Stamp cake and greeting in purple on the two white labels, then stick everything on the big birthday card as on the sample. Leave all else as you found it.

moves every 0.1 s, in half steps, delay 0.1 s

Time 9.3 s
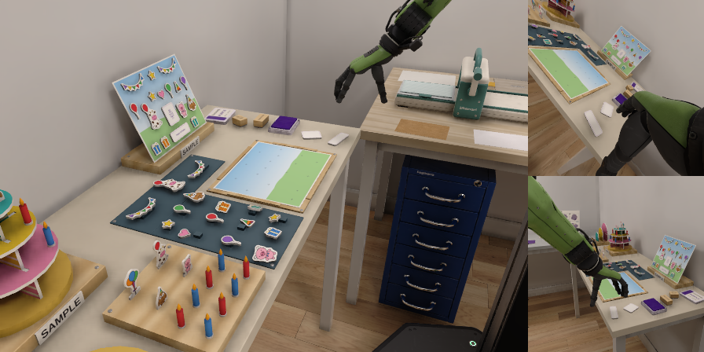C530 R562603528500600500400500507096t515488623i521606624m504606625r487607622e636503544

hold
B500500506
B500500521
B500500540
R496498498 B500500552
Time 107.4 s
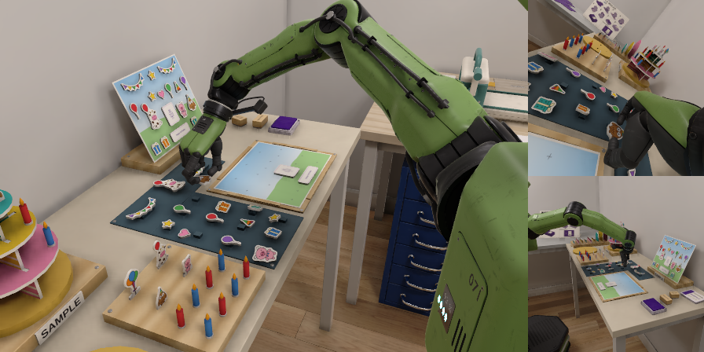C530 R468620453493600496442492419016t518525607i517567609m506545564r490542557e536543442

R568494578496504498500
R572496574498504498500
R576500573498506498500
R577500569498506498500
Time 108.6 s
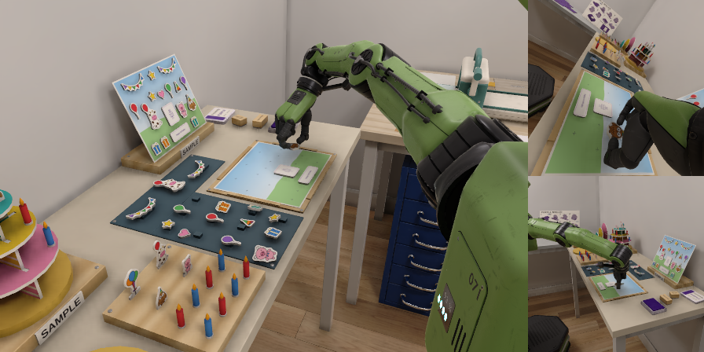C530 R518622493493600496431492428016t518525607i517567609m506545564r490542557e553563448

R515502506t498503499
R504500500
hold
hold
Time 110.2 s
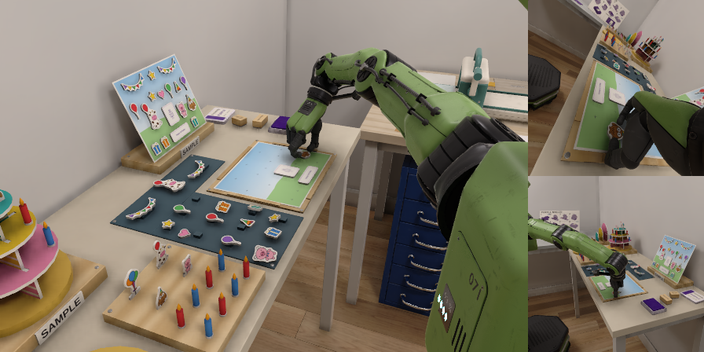C530 R523629495494600501432496427016t517525607i517567609m506545564r490542557e556565449

hold
R500502500500500500500t500502499i501495498
Rt500501499i500498499
R500496500t500499500i500501500
R500492500t500498500i500502500
R502488504t500496501i500504500
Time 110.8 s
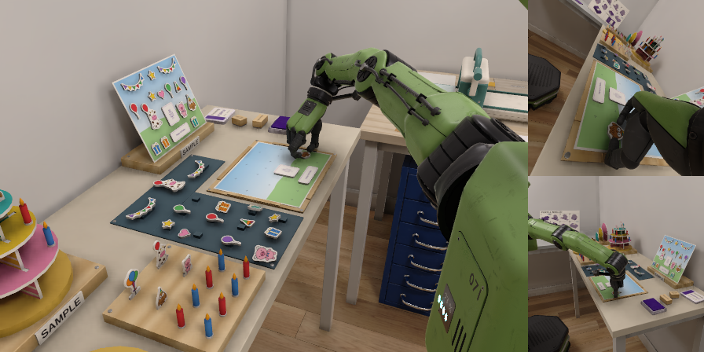C530 R523629495494600501432497427017t517525607i517567609m506545564r490542557e556565449

R505488511504500498500t500498500m500499504r500499503
R510494521511502495500t500500499i500502499m500500506r500499505
R513498528513504493500m500500506r500499506
R510502519m500500505r500499505
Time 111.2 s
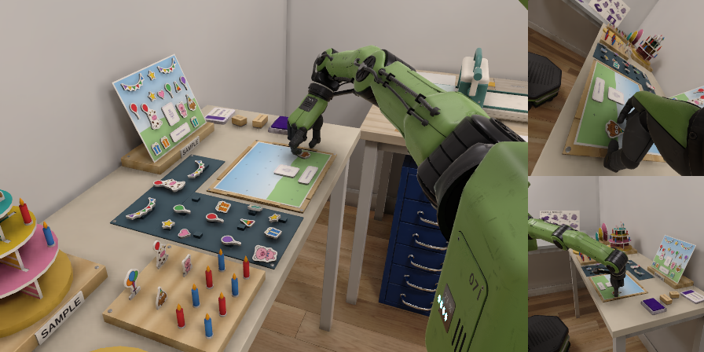C530 R524627498496600504431500427021t517522607i517571608m506544568r490541560e555565449

R505506509504502498500m500499504e500506500
R500506502502500500500r500500502
hold
R502504498
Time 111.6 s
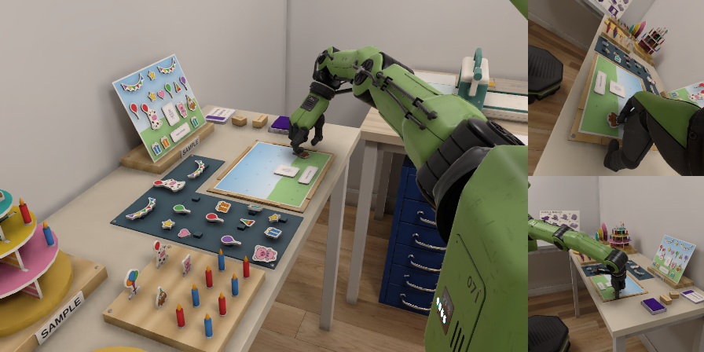C530 R525627501497600509430504429020t517523606i517571608m506543573r490540565e555566448

hold
R500502500
R500502500
Ri500499500
R500504500
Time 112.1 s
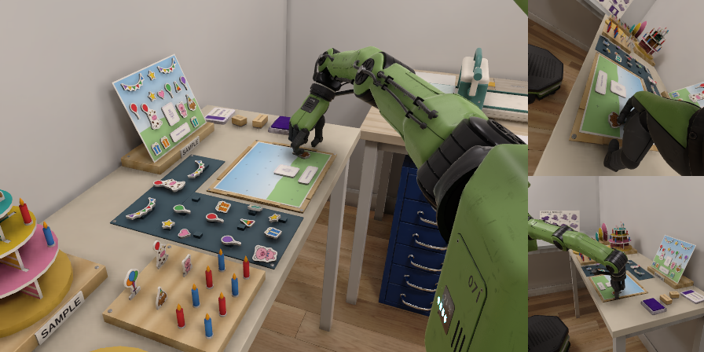C530 R525628501497600509430504428020t517523606i517571607m506543574r490540566e555566449

R500504500500500500500
hold
Ri499500501
hold
hold
Ri499501501
R500504502
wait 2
R500492502
R498482500498500500500i499501502
R496472498i500500501
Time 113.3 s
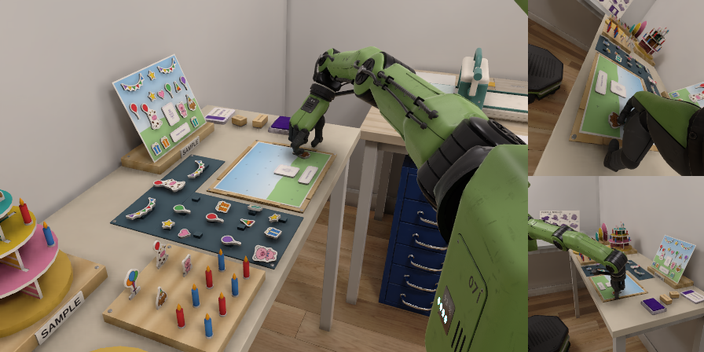C530 R525628501497600509430504428020t517523606i517571608m506543574r490540566e555566449

R489466495496500500500i500500499e490490499
R460472481490502497500e480492498
R429484466486506496500i500500499
R406488455485510494500
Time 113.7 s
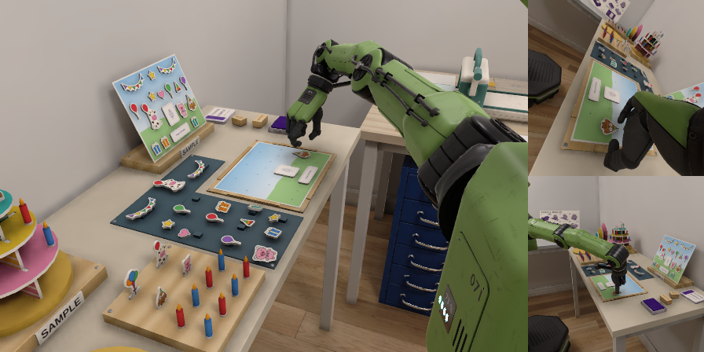C530 R522622499498600505430502429020t517523606i517571608m506543574r490540566e553564448

R404492445483512494500
R406494439485512494500
R410496438484512496500
R411498436486512496500
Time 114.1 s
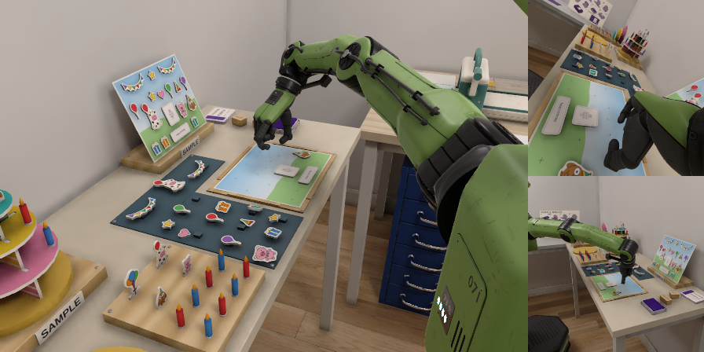C530 R502620488502600493425497434020t517523606i517571607m506543574r490540566e546558447

R413498430488512497500
R418498426488514497500
R420498423490514499500
R423500419492514499500
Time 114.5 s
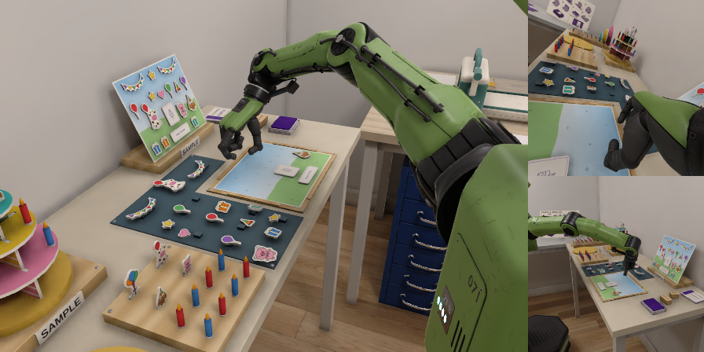C530 R484620473505599484419494442020t517523606i517571607m506543574r490540566e541552445

R429500416492516497500
R433500412492518497500
R438500409494518499500
R442502405496518500500
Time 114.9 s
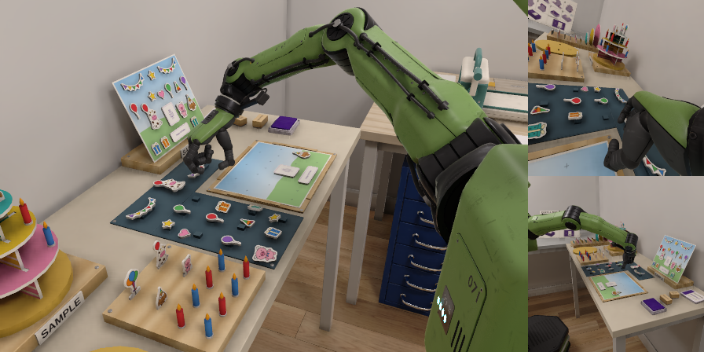C530 R468620455505597477413494452020t517523606i517571607m506543574r490540566e539545443

R447502401498520498500
R455504400498522498500
R465506401500522500500
R475506417500518502500
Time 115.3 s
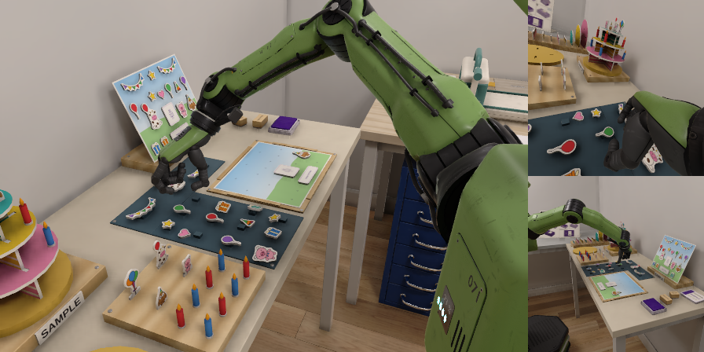C530 R457620434504597475407495465020t517523606i517571607m506543574r490540566e535538440

R485504436502514502500
R494502465500508500500
hold
hold
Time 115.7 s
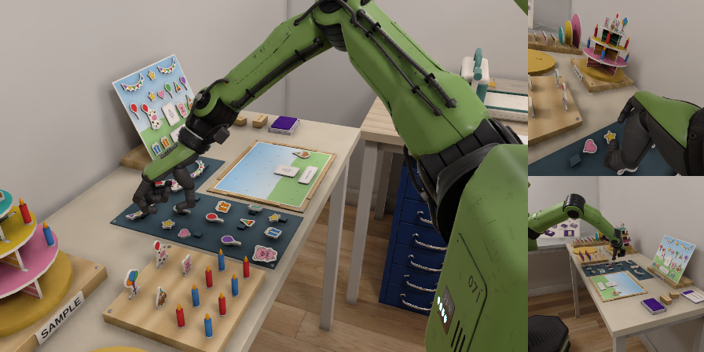C530 R453621421501597475403495474020t517523606i517571607m506543574r490540566e533534437

hold
hold
R500512496506500501500
R501524494510502501500t500503499i500497499m500500499r500500499
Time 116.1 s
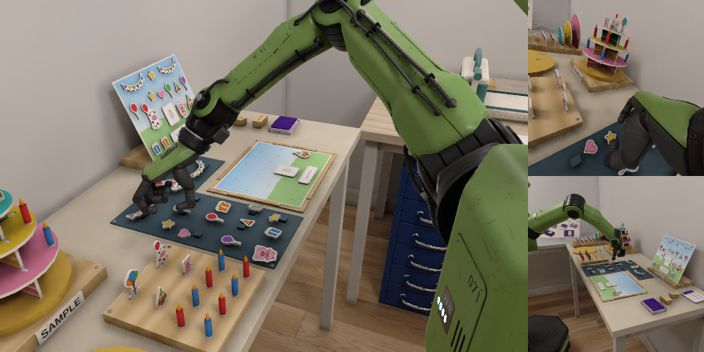C530 R453621421501597475403495475020t517523606i517571607m506543574r490540566e533534437

R501528494510502501500t500501500i500499500m500500501r500500501
R500522498508504499500m500500501r500500501
R500516498
R500510500504502498500
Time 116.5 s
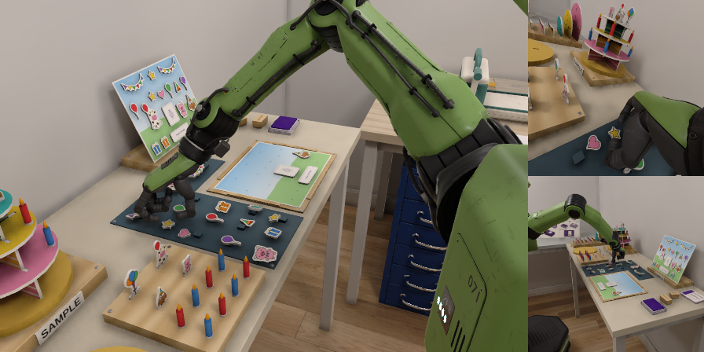C530 R453626420501598481403496476018t517524606i517570607m506543574r490540566e531534437

R500506500
hold
hold
R500500500
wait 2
Rt501504500i501495500
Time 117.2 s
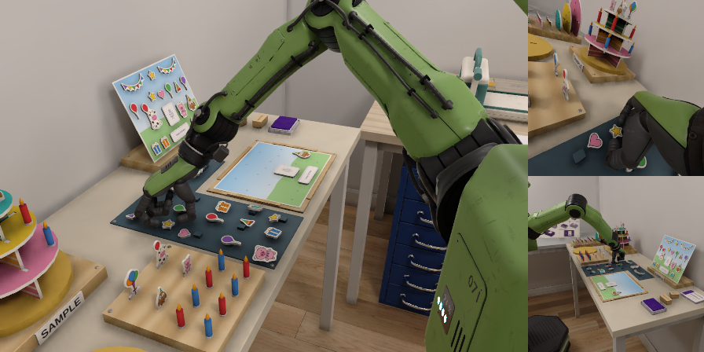C530 R453628420501598483403497477018t517524606i517570607m506543574r490541566e530534436

hold
Rt500504500i500495500
Ri500495500
Rt500502500i500495500
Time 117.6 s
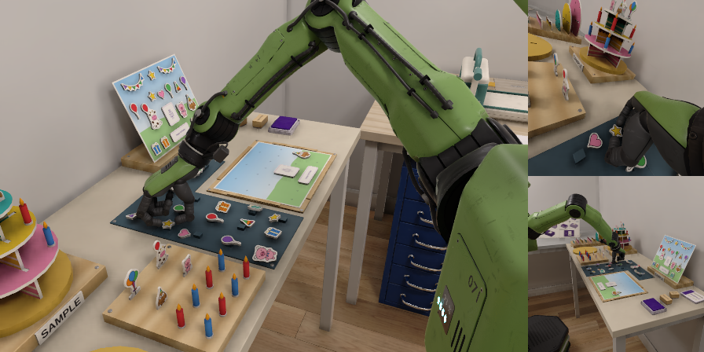C530 R453628420501599483403497477012t517528606i518565608m506543574r490541566e530534436

Rt500502500i500495500
Rt500501500i500499500
Rt500501499i500498499m500500499r500500499
Rt501503498i501496497m500500497r500500497
Ri501496498
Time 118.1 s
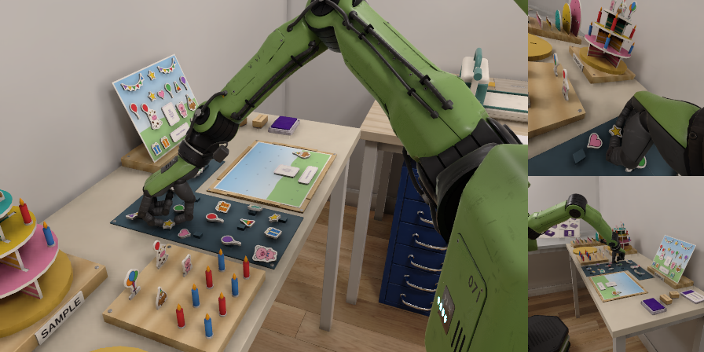C530 R453628420501599483403497477009t517529607i518562608m506543574r490541566e530534436

Rt500504499i501495498m500500497r500500497
Ri501494498m500500497r500500497
Rm500500497r500500497
Rm500500497r500500497
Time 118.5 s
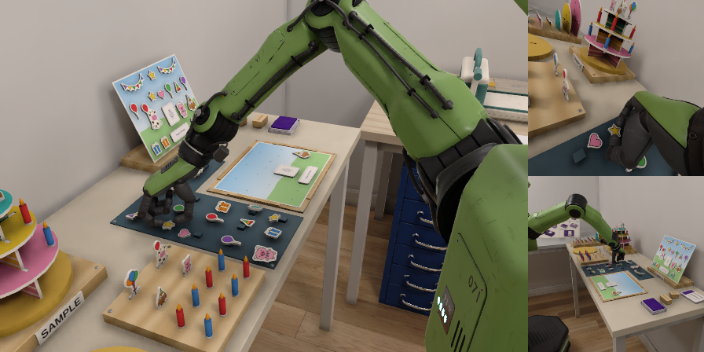C530 R453628420501598483403497477008t518530607i518562608m506543570r490541562e530534436

hold
R500496500498500500500m500500497r500501498
R500488500496498502500
R500478500494494501500
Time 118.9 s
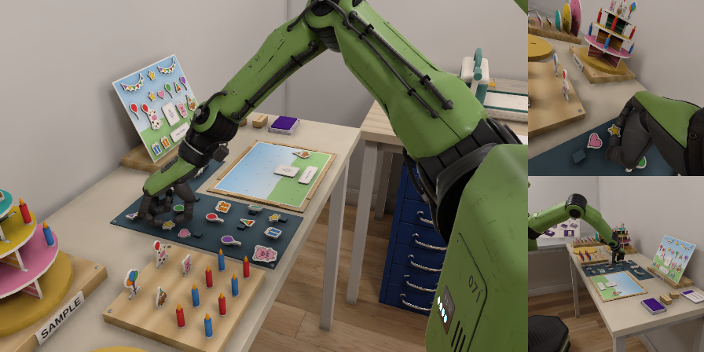C530 R453628420501598482403497477008t518530607i518562608m506543567r490541559e530534436

R500470502492492501500m500501499r500501499
R501470524490492501500
R507478561492494501500
R514486590494494499500
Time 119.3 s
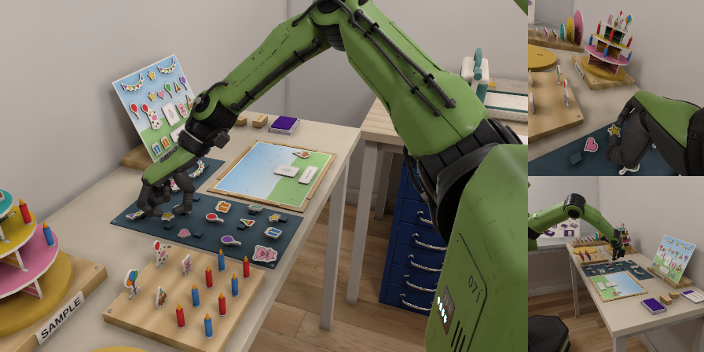C530 R453622422501597477404495472009t518530607i518562608m506544565r490542558e533534437

R525492601496494500500
R533496604498494500500
R541498603500496500500
R545498600502496500500
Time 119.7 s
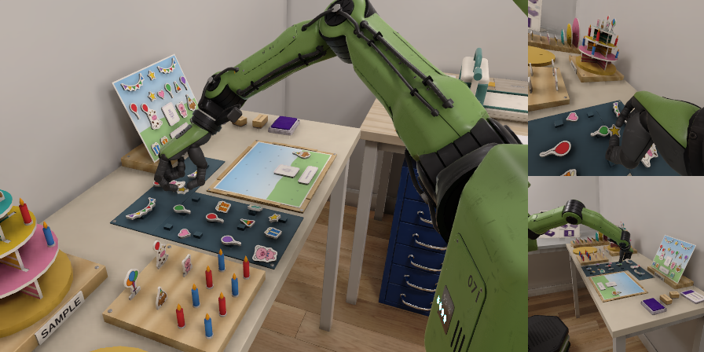C530 R458620442502596474405493468009t518530607i518562608m506544565r490542558e537541441

R552500596
R556500593504498500500
R560502591506500501500
R565506586508500499500
